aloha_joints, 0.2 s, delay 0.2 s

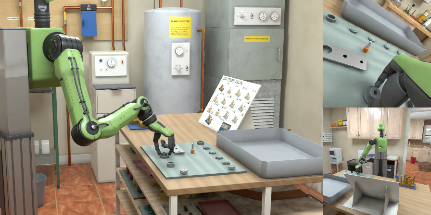R joints -8 29 119 -86 54, 417 -344 853, -1 0 -100, 73 -68 -1, 15, tips 15 26 124, 15 69 125, 7 44 74, -10 41 66. Torso joints 743. Base. Camera -756 -1872 1401, 59 78 -18, 80 -60 0
[-0.137, 0.514, 2.072, -1.509, 0.934, 0.16, 0.015, 0.026, 0.124, 0.015, 0.069, 0.125, 0.007, 0.044, 0.074, -0.010, 0.041, 0.066, 0.743, 0.000, 0.000, 0.000]

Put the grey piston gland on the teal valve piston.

[-0.137, 0.515, 2.072, -1.509, 0.935, 0.10, 0.015, 0.028, 0.124, 0.015, 0.063, 0.125, 0.006, 0.043, 0.073, -0.010, 0.041, 0.066, 0.743, 0.000, 0.000, 0.000]
